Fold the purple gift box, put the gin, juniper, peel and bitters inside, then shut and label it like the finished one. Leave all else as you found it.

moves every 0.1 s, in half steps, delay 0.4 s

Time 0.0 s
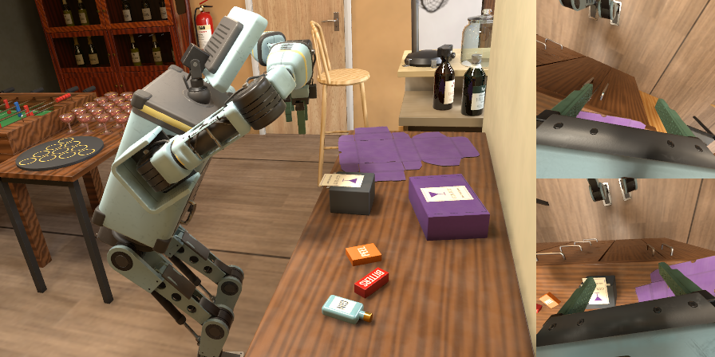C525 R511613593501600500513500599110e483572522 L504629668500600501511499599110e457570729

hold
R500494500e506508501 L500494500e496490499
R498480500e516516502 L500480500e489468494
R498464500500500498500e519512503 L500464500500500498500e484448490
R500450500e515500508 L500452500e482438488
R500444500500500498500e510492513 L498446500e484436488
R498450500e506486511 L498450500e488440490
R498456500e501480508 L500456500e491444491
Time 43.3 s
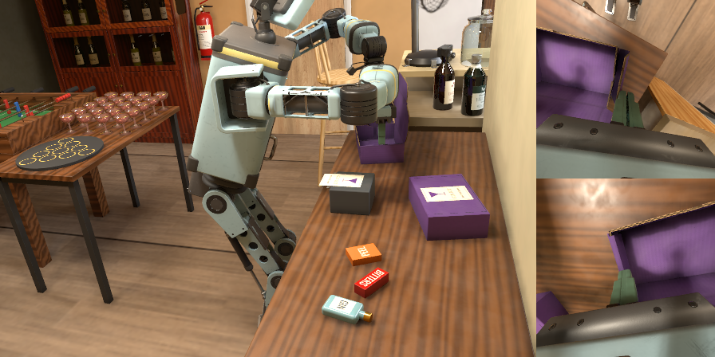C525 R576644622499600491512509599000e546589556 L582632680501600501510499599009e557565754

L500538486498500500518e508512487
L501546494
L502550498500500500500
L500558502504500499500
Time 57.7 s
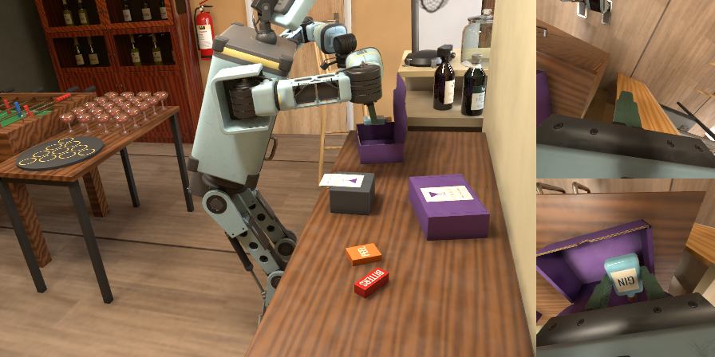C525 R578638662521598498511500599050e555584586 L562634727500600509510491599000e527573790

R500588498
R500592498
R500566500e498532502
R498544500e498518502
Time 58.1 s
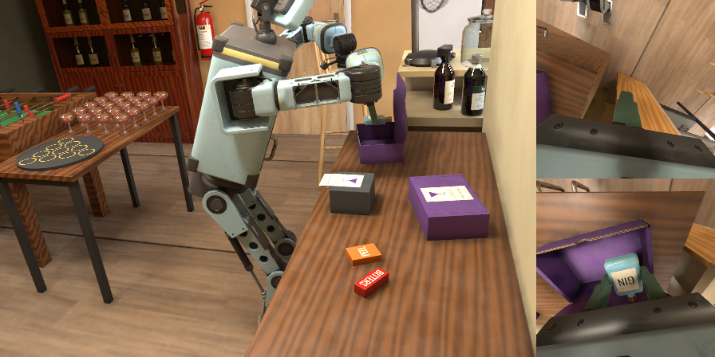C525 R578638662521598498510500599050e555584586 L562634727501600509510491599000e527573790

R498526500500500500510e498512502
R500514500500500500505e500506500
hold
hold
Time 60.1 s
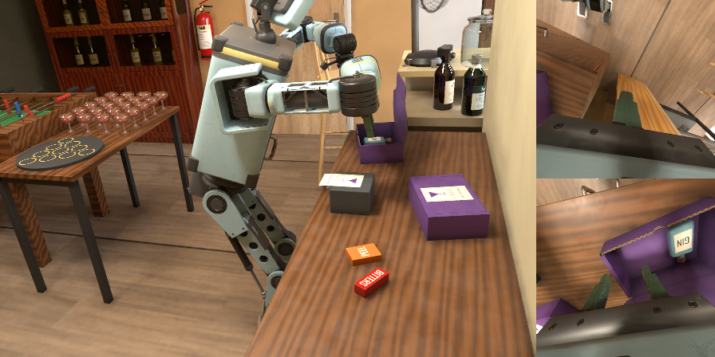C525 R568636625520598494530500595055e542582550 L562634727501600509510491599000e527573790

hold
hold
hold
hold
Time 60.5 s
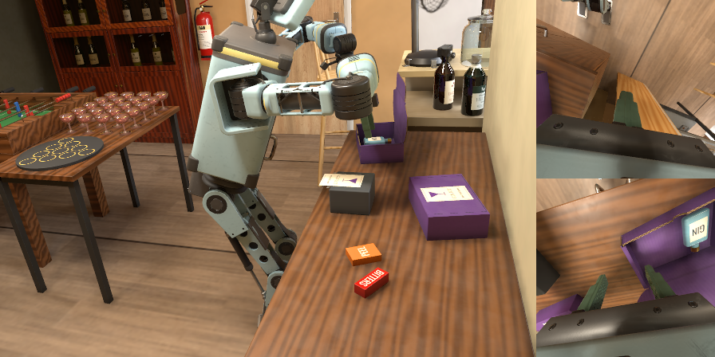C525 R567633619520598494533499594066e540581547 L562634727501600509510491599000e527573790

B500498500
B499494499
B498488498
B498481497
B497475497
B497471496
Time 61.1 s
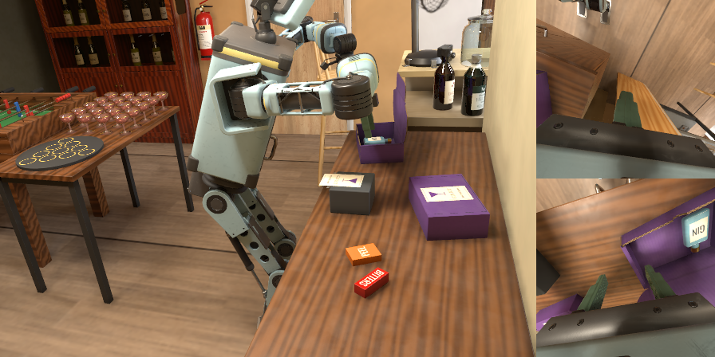C525 R567633619520598493533500595066e541581547 L562634726501600509510491599000e527573790

B496468495
B496466495
B496466496
B496468496
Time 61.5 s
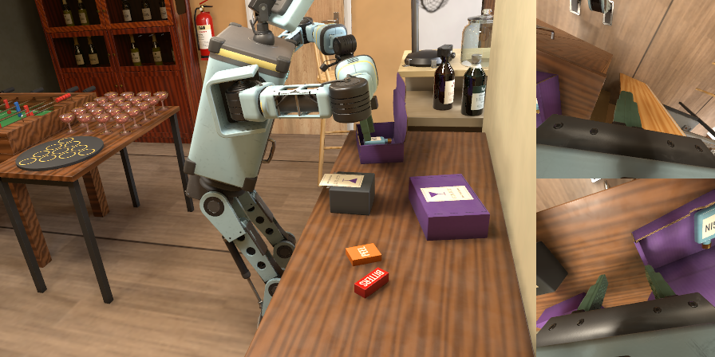C525 R564633609520598493534500594066e537581536 L561634716501600509511491599000e525573779

B497470496
B497474496
B498479497
B498485498
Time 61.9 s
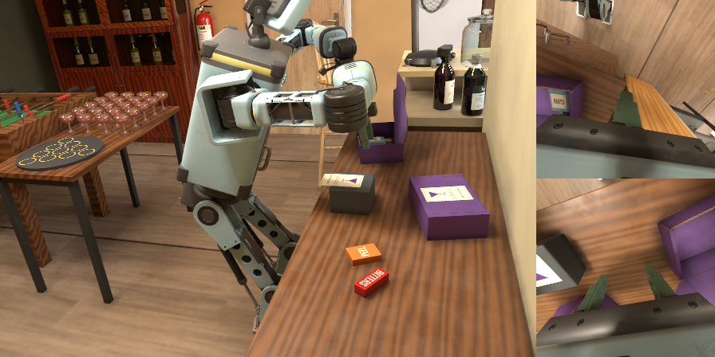C525 R560633593520598493535500594066e532581520 L558634700501600509512491599000e524573763

B499492499
hold
hold
hold
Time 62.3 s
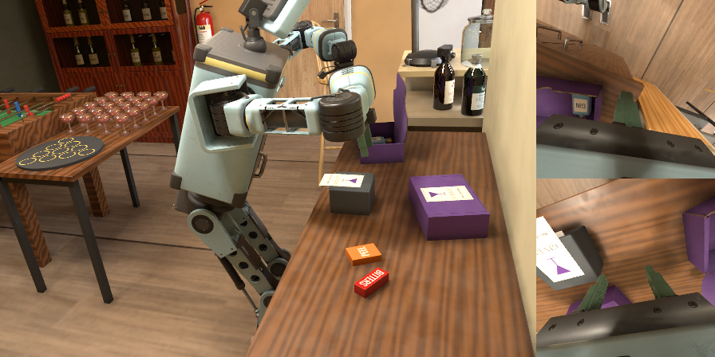C525 R557633582520598493536500593066e529581511 L556634690501600509513491599000e523573755

hold
hold
R487484466
R471468429
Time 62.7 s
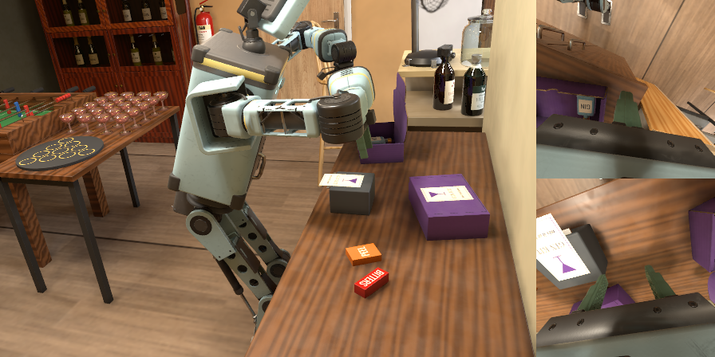C525 R557633581520598493536500593066e528581510 L556634688501600509513491599000e523573753

R460476403
R454492392
R454500390e388510413
R455500389e378510423
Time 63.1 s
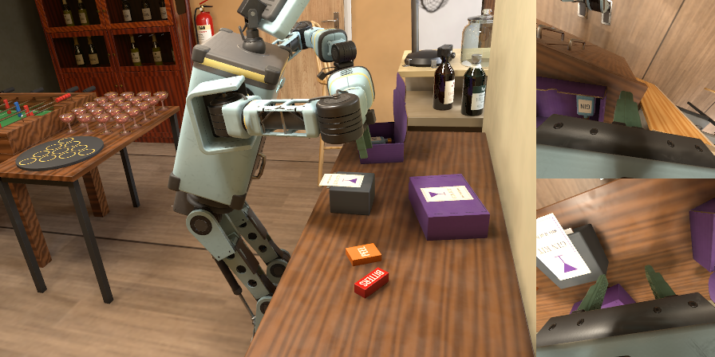C525 R556632578520598493536500593066e526581507 L556635688501600509513491599000e523573753

R455500389e369512434
R454500390
R454500390
R455500389
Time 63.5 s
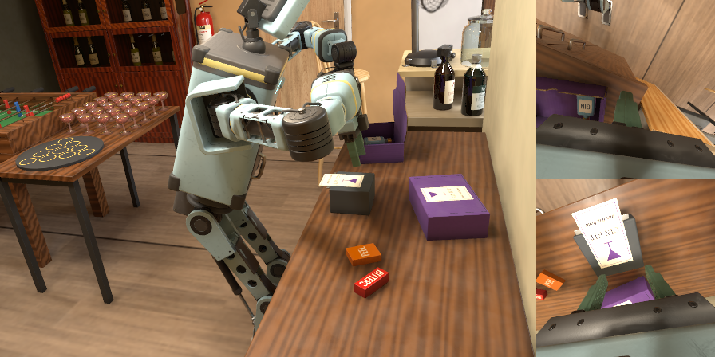C525 R546629555520598493536499593066e505581488 L556634688501600509513491599000e523573753

R455500387
R455500387
R455500389
R455500389
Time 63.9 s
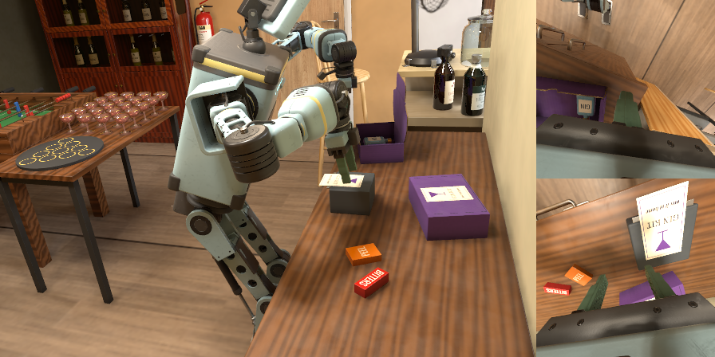C525 R535629528520598493536499593066e467586475 L556634688501600509513491599000e523573753

R455500389e410518521
R455500389e427520523
R455500389e443512523
R455500387e451508521
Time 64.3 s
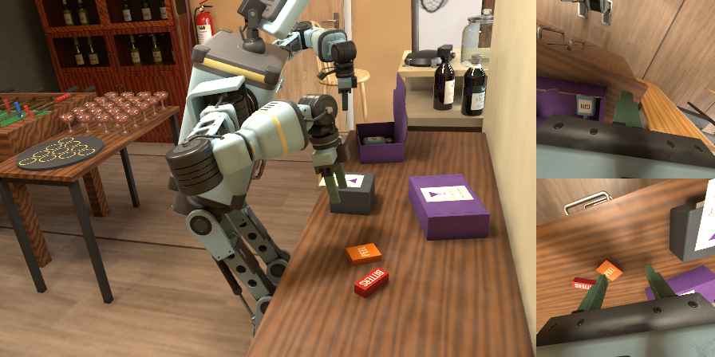C525 R526629506520598493536499593066e446588476 L556634688501600509513491599000e523573753

R455500389e464506517 Le500500502
R455498389498500500500e475506512
R455498387e481500509
R455504389e494498503
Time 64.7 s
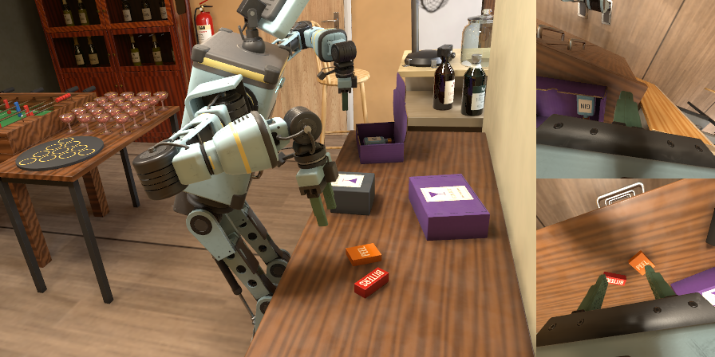C525 R515629482520598494536499593066e429592482 L556634688501600509513491599000e523573753

R455500389e500498500
R455498387e511498494
R457500387e523496489
R457498387e534494483
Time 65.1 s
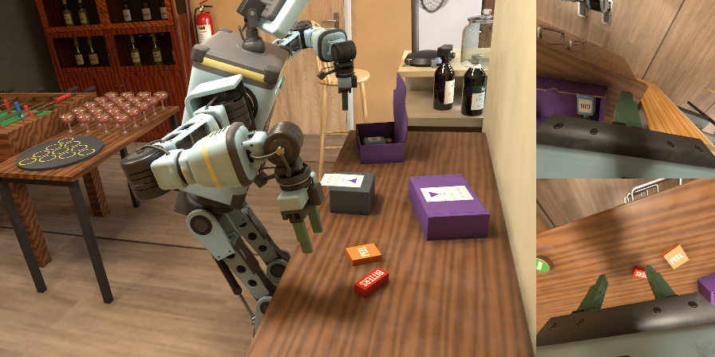C525 R505629457520598493536499593066e423593485 L556634688501600509513491599000e523573753

R459498389e542492482
R460502391e552490480
R464522404e554488480
R470550419498500502500e554494484
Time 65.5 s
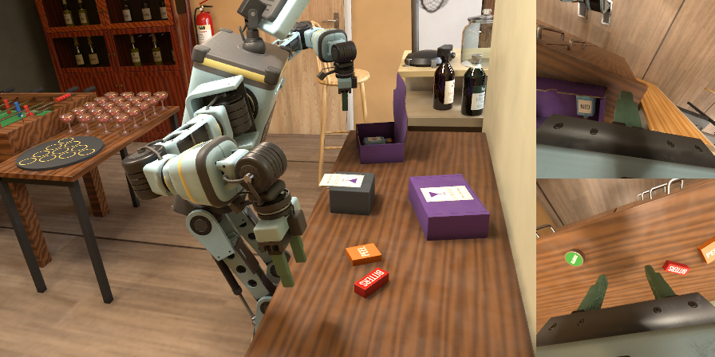C525 R494629433520598494536499593066e425592484 L556634688501600509513491599000e523573753

R483578450e537504489
R497594480
R501572496
R502536500
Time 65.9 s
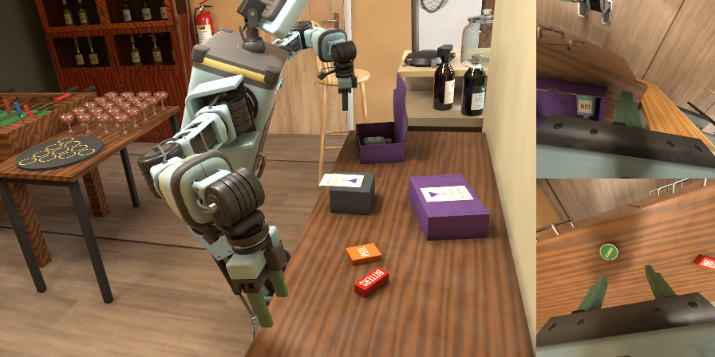C525 R484633408520598494536498593066e438590478 L556634688501600509513491599000e523573753

R502512502
hold
hold
hold
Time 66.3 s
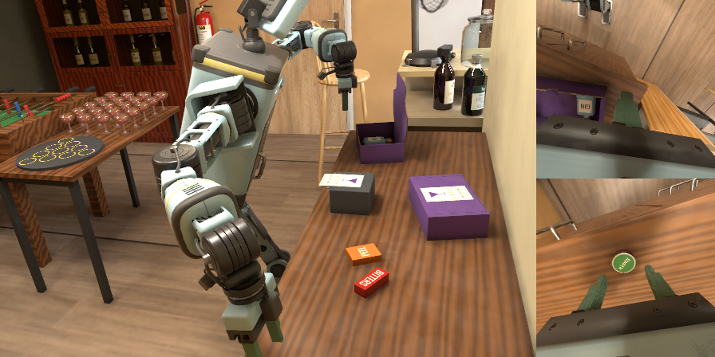C525 R482649403519598493536500593066e440591478 L556634688501600509513491599000e523573753

R502530498
R501558496500500500497
R499552496
R500530498
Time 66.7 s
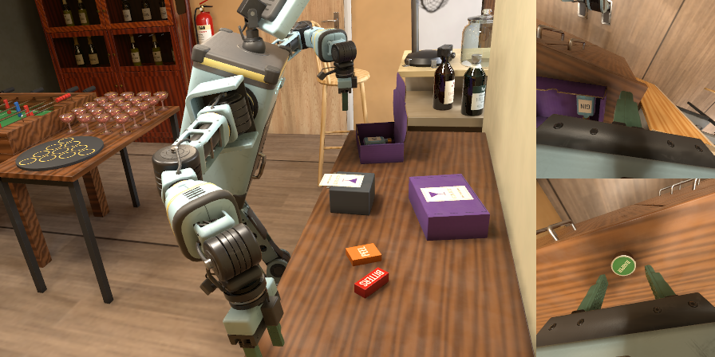C525 R482649404519598493536500593066e440591478 L556634688501600509513491599000e523573753

R498512500498500500497
hold
R500500500500500500497
hold
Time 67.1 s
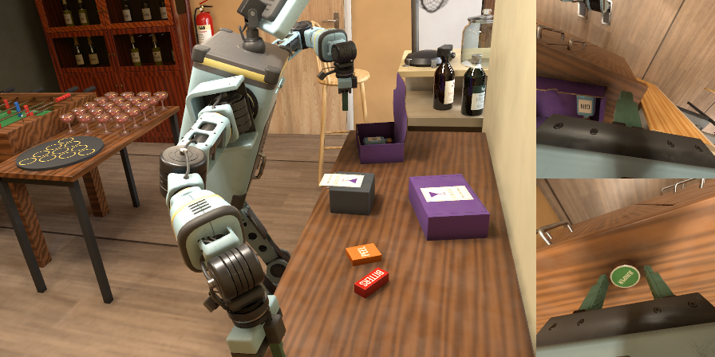C525 R482659403519598493536500593063e442592477 L556634688501600509513491599000e523573753

R500500500500500500497
hold
R500500500500500500497
hold
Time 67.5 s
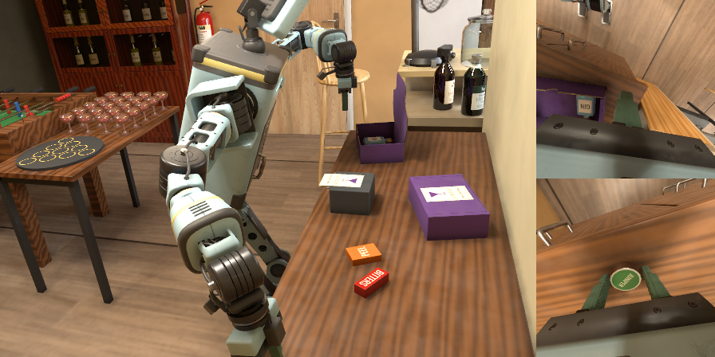C525 R482660403519598492536501593057e442592477 L556634688501600509513491599000e523573753

R500500500500500500497
hold
R500500500500500500497
hold
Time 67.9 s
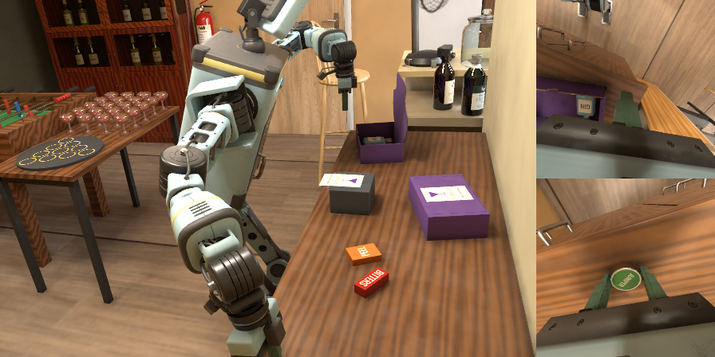C525 R482660403519598492536501593051e442592477 L556634688501600509513491599000e523573753

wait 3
R500484500
R503472506
R513474534
R526482565500498500500
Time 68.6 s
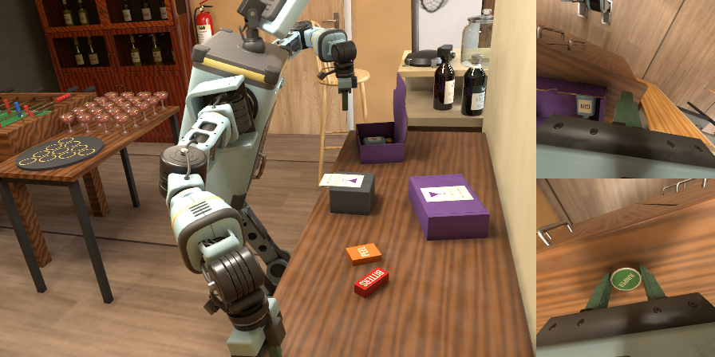C525 R482660403519598492536501593049e442592477 L556634688501600509513491599000e523573753

R532486580500496500500e438506521
R540486595
R546484606502496498500
R547484612502496500500
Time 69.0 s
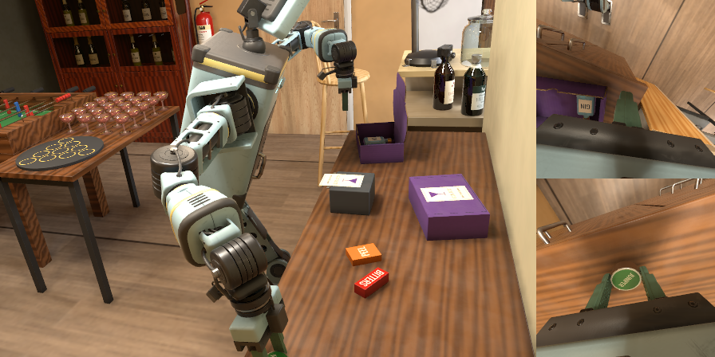C525 R485655410519598492535501593049e434592480 L556634688501600509513491599000e523573753

R545484613502496500500e472500514
R546484610502496500500e483502509
R546486610502496500500e489502506
R547484612502494500500
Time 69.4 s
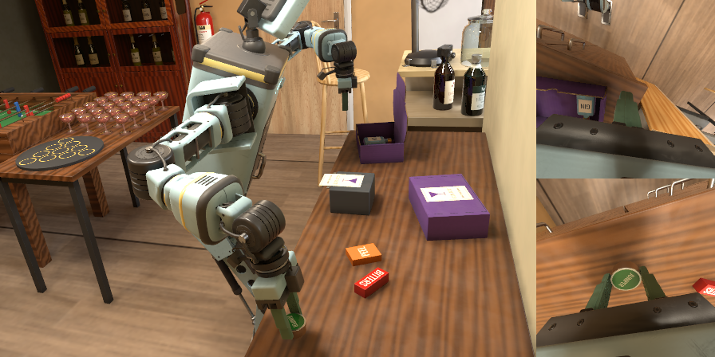C525 R493652429520598492533501594049e425592483 L556634688501600509513491599000e523573753

R545486611
R546484610502496500500
R546484610502496500500e528500486
R546484610502496500500e540504482
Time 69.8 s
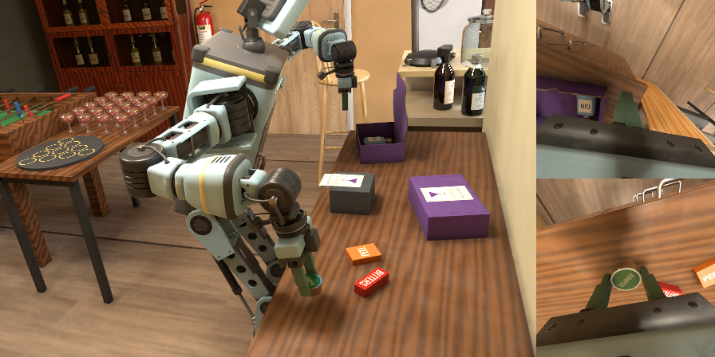C525 R505648456520598493530501595049e421591485 L556635688501600509513491599000e523573753

R546486608502496500500e549500479
R544486609500496500500e563494477
R545484611500496500500e575494475
R545484611502496500500
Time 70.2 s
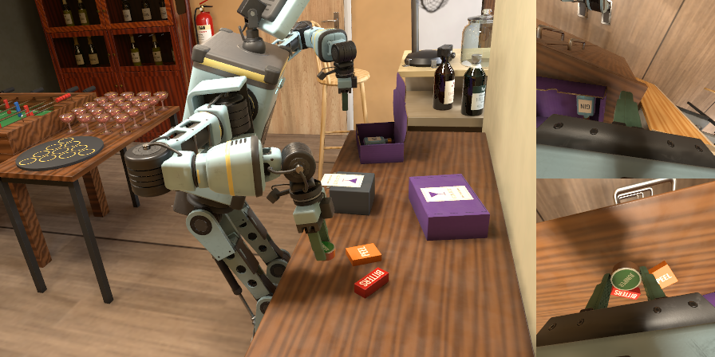C525 R515644480520598494527501596049e427591482 L556634688501600509513491599000e523573753

R546484606502496500500
R544486607502496500500
R544484609500496500500
R545484611500496500500
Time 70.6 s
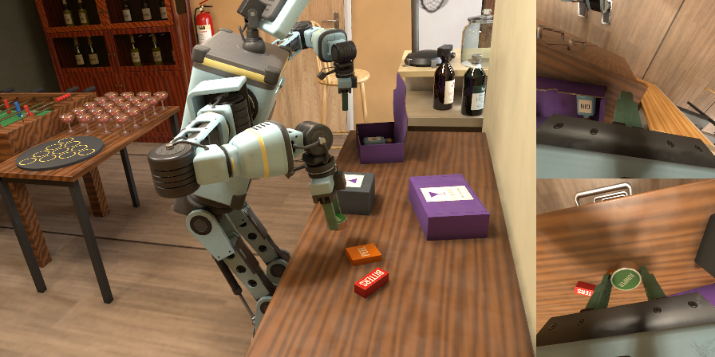C525 R525641504520598494525501597049e443590477 L556634688501600509513491599000e523573753

R546484610502496500500e638478520
R546484608502496500500e636476533
R546482606500496500500e634480545
R544486609500496500500e630484558
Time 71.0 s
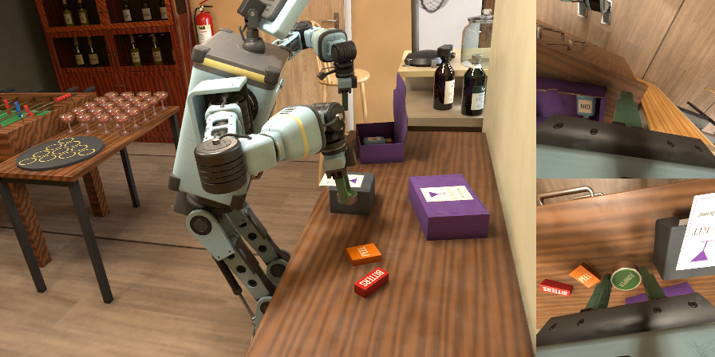C525 R534638525520598494522501598049e463588475 L556634688501600509513491599000e523573753

R546484610502496500500e622482571
R546484610502496500500e611482579
R544488605500494500500e597484581
R535506588
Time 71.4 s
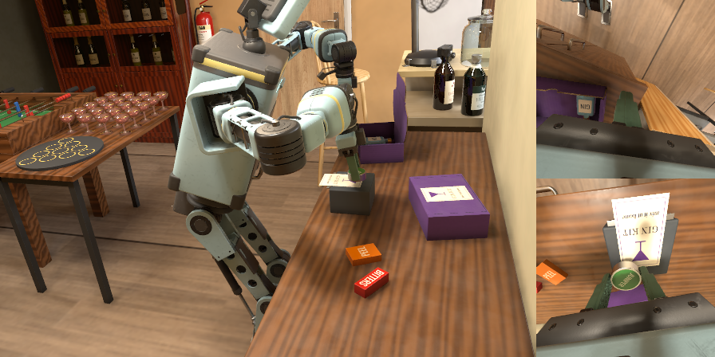C525 R544634549520598495519501598049e494584482 L556634688501600509513491599000e523573753

R526518567502496500500
R516514538
R507506517
R503502504
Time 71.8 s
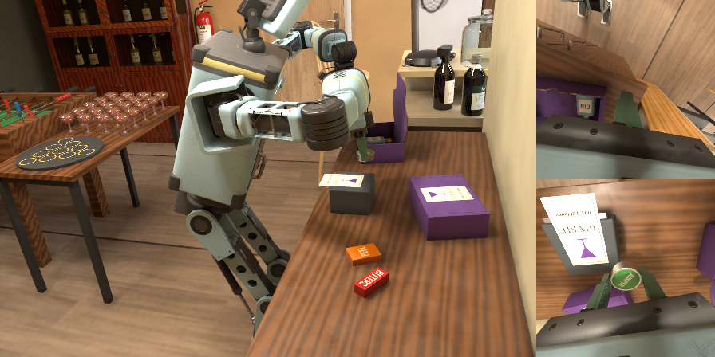C525 R554631572520598496516501599049e519580499 L556635688501600509513491599000e523573753

hold
hold
hold
B500501500
